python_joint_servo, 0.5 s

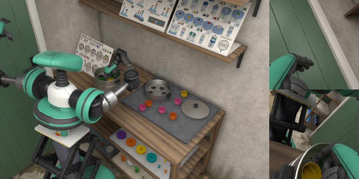R joints 105 20 -95 68 133 -95 -97, 481 -23 966, -1 -1 -100, -84 54 0, 37, tips 16 11 125, 15 82 125, 7 44 68, -10 41 59, -22 40 54. L joints 127 108 -17 125 82 -107 36, 149 471 1382, 72 30 -62, -44 -49 -75, 96, tips 15 12 123, 21 -106 124, 4 -106 125, -13 -107 122, -28 -104 102. Torso joints 217. Base. Camera -699 -896 2052, 68 38 -63, 49 -87 0
right.servo_j([1.835, 0.340, -1.659, 1.190, 2.324, -1.664, -1.694])
right.gripper.move(0.037)
right.move_thumb(0.016, 0.011, 0.125)
right.move_index(0.015, 0.082, 0.125)
right.move_middle(0.007, 0.044, 0.068)
right.move_ring(-0.010, 0.041, 0.059)
right.move_little(-0.022, 0.040, 0.054)
left.servo_j([2.221, 1.889, -0.299, 2.175, 1.426, -1.872, 0.632])
left.gripper.move(0.096)
left.move_thumb(0.015, 0.012, 0.123)
left.move_index(0.021, -0.106, 0.124)
left.move_middle(0.004, -0.106, 0.125)
left.move_ring(-0.013, -0.107, 0.122)
left.move_little(-0.028, -0.104, 0.102)
torso.move(0.217)
base.move(0.000, 0.000, 0.000)

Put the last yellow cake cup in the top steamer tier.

right.servo_j([1.878, 0.348, -1.615, 1.178, 2.346, -1.708, -1.634])
right.move_thumb(0.015, 0.010, 0.124)
right.move_middle(0.007, 0.044, 0.074)
right.move_ring(-0.010, 0.040, 0.066)
right.move_little(-0.021, 0.040, 0.059)
left.servo_j([2.220, 1.889, -0.298, 2.176, 1.426, -1.873, 0.632])
